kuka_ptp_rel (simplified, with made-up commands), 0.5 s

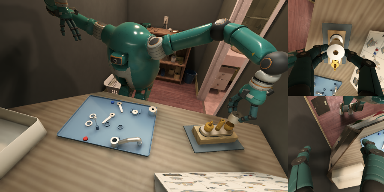R joints 114 88 -46 126 133 -111 -14, 291 -241 310, 0 0 -100, 0 100 0, 126, tips 0 -75 146, 12 74 147, -12 74 147. L joints 79 132 -86 77 -61 82 2, 203 728 165, -2 1 -100, 77 64 -1, 36, tips 0 27 145, 12 -26 147, -12 -25 146. Torso joints 447. Base. Camera 753 580 545, -67 -39 -63, -55 83 7

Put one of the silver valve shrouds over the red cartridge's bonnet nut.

L: PTP_REL {A1 -0.50, A2 -1.14, A3 -4.38, A4 1.26, A5 1.49, A6 -5.08, A7 -0.46}
L: GRIP(21.2)
